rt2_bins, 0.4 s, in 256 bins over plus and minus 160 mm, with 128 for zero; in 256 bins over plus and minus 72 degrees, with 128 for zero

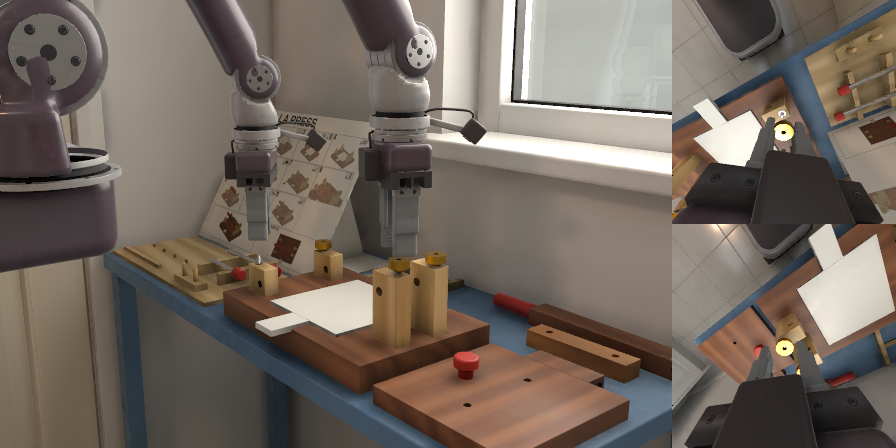R 457 -216 172, 0 0 -100, 40 92 0, 36. L 434 74 133, 0 1 -100, 61 79 1, 26. Base. Camera -123 -876 409, 58 78 -24, 80 -59 -1

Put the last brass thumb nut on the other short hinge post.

0 128 128 128 128 128 128 156 126 128 121 128 128 128 255 128 128 128
